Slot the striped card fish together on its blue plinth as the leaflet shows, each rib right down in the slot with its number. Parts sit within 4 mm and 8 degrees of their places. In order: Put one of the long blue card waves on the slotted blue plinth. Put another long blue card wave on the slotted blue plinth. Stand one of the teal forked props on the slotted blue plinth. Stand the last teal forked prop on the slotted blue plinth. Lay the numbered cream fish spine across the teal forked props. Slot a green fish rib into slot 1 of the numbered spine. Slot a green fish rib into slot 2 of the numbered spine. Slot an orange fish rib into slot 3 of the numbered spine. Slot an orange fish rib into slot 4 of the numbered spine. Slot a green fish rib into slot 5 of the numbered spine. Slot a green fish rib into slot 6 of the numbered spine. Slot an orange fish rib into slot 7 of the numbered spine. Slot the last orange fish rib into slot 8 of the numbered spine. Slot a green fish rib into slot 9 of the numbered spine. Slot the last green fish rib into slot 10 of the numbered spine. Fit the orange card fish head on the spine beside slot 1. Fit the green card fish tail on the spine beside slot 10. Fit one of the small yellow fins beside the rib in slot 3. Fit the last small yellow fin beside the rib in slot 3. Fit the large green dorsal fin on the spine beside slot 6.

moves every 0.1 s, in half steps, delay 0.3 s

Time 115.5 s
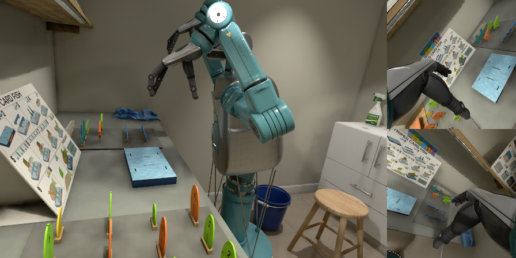C517 R490496515500600500400500501096t515488623i521606624m504606625e509471584 L489525418500600500600500499096t515512623i521394624m504394625e551534395

hold
R503494500e495500497 L503494500
R506478501e489492493 L503478500e489490499
R506462501e491480492 L504462499e480476498
R504450499e495472491 L503448500500500503500e483462498
R500448500501500502500e500470490 L501448502e490454500
R497454500e499470493 L497454500500500500500e496454501
R494466499500500500500e496472498 L497466500e503460500
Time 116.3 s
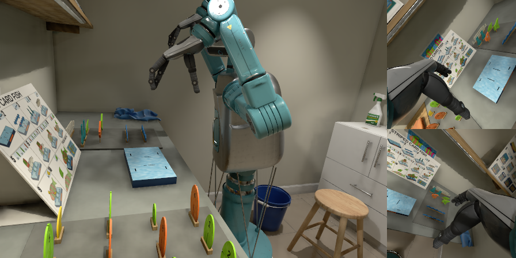C517 R491489515500600500400500501096t515488623i521606624m504606625e508467582 L490518418499600500600501498096t515512623i521394624m504394625e548529395

R494484499499500498500e491482502 L496482501499500498500e503476500
R494498499e491494502 Le497494500
Re497502500
hold
hold
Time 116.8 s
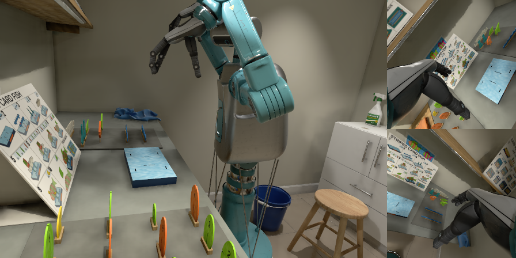C517 R491481515500600500400500501096t515488623i521606624m504606625e507462581 L490511418500600499600500498096t515512623i521394624m504394625e548521395

L500498500
hold
hold
Ri501500500m501500500
Ri502500500m502500500
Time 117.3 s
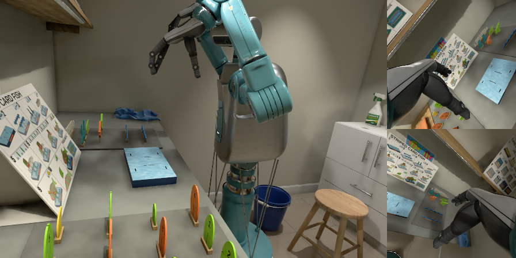C517 R490481515500600500400500501096t515488623i521606624m504606625e507462581 L489511418500600500600500498096t515512623i521394624m504394625e547521395

Ri502500500
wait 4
R491512502t500503501i500493501m500496500e497498510 L492504512
R481530505500498500500t500509501i500488501m500491500e497498522 L483508526
R466556509500494500500t500511501i501486500m500488500e493502536 L467512552
R453576512501492502500t500511500i501489500m500488500e477516539 L454518570
R443588512500492503500t500511500i500488500m500488500e460532537 L445520585
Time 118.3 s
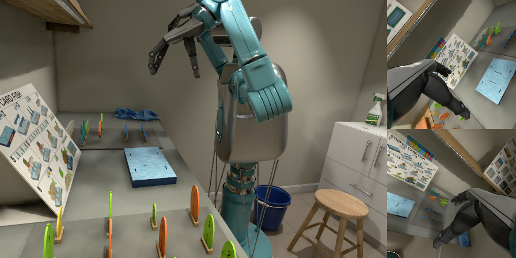C517 R489483515500600500400500501096t515490624i523600625m506604625e507462583 L488511419500600500600500499096t515512623i521394624m504394625e547520395

R440594512498492501500t500512500i500487500m500488500e452544533 L441522590
R440596512498492501500t500513500i500488500m501488500 L440524591503500500500
R440596512500490503500t500511500i500488500m501488500 L440524588
R442596513500490503500t500510500i500488500m500488500 L443522586
R442594513498492501500t500510500i500495500m500488500 L447520581e451438529
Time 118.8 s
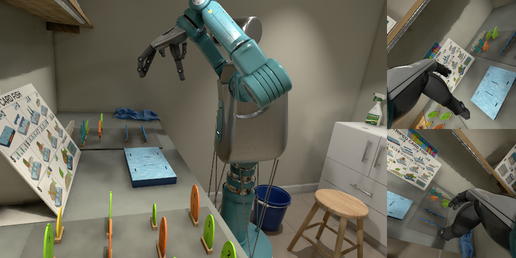C517 R476504518499600500400499494058t515509624i524579625m506584625e497470593 L476516439501600499600499499096t515512623i521394624m504394625e542506397

R439594513498492501500t500510500i500495500m500495500 L460514562e459456525
R440596512500492503500t500505500m500495500e463566524 L473510540
R440596512500492503500t500506499i499494499m500495499 L487504518
R440594512500492503500t500501500i500499500m500498500
R440594512500490503500t500505499i500498499m500498499
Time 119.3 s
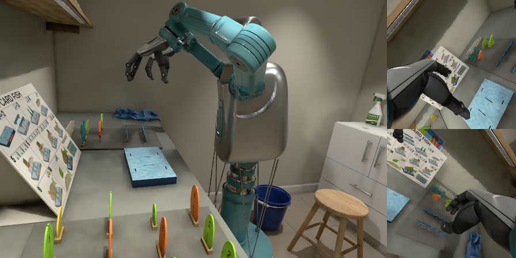C517 R460530521497600499401497486028t515525625i524567626m507568625e487485599 L463521459501600500600499499096t515512623i521394624m504394625e532491404

R440596512500490503500t501513497i499495499m499494498
R442596513500492503500t500501500i500502500m500501500
R442596513498492501500
R443594512498492501500
R445592511500492503500t500497501m500501501
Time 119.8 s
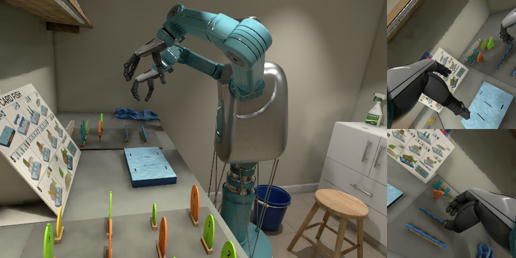C517 R444555524496600499402496478012t516534623i523561624m506562624e481501603 L462522460500600500600500499096t515512623i521394624m504394625e532491404

R458584508500494503500
R472574504
R486552501498498501500
R493532501
R497514500
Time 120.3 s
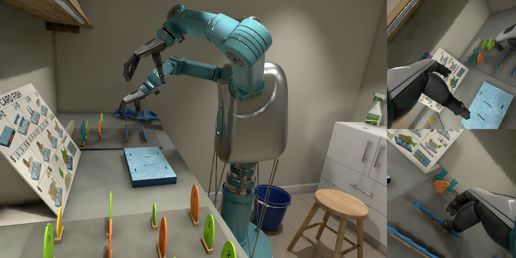C517 R431579527495600499404495472022t515528624i524565625m506566626e479516603 L462522460500600500600500499096t515512623i521394624m504394625e532491404

R500504500
hold
hold
R499508498t500506500i500496501m500494500
R499516498501502502500
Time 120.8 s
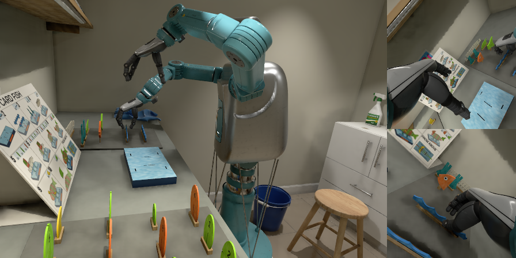C517 R430585527494600498404494471022t515528625i524565625m506566626e478519603 L462522460500600500600500499096t515512623i521394624m504394625e532491404

R496524498t500506500i500495500m500494500
R496528498t500505500i500493500m500494500
R499524498t500505500i500493500m500494500
R500518500t500505500i500493500m500494500
R500510500t500505499i500493499m500495499
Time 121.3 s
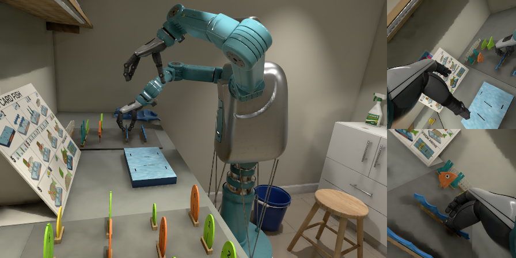C517 R429589527494600499404494472009t515535625i524560626m506558626e478521602 L462522460500600500600500499096t515512623i521394624m504394625e532491404

Rt500502499i500497499m500498499
Rt500504498m500498498
Rt500505498i499499499
Rm500499499
Rt500504499
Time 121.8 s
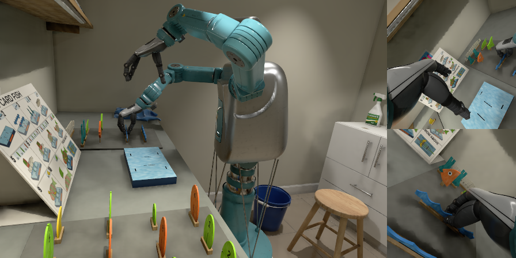C517 R429592527494600499404494472000t515538624i524553626m507553625e478523601 L462522460500600500600500499096t515512623i521394624m504394625e532491404

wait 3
R500498500
R500496500
R503490500
R503484500
R500472500
R496460498500502500500
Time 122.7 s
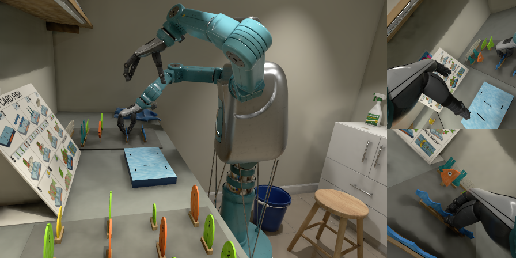C517 R429591527494600499404494472000t515539624i524553626m507554625e478522601 L462522460500600500600500499096t515512623i521394624m504394625e532491404

R483448495500508500500
R468442489499516498500
R451444483499524498500
R443448479500528500500
R451462483500524500500
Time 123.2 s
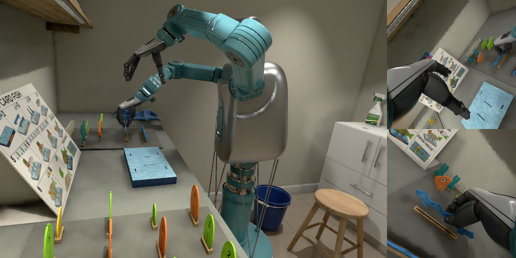C517 R426580526494600499403494478000t515539624i524554626m507554625e478517600 L462522460500600500600500499096t515512623i521394624m504394625e532491404

R467474488500516500500
R483488495
hold
hold
hold
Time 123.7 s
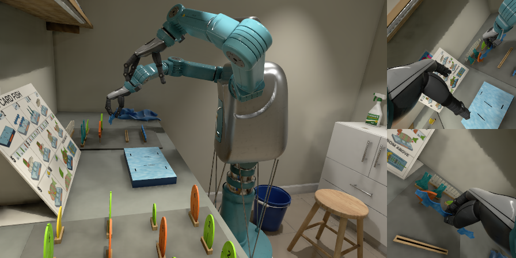C517 R416571522495600500400495495000t515539624i524554626m507554625e478514588 L462522460500600500600500499096t515512623i521394624m504394625e532491404

B498503504
B490512517
B480523535
R505496491501500502500 B471533551
B465539560
B462542564
